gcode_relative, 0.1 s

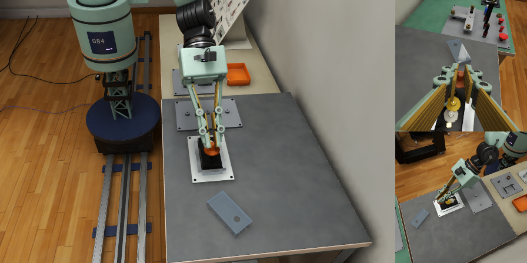R 980 417 124, 77 6 -64, 8 -100 0, 13. Base. Camera 1499 311 684, -70 9 -71, 11 99 2

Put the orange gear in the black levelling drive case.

G91 G1 X-2.4 Y0.5 Z-2.5 A0.0 B0.0 C0.0 S0.4
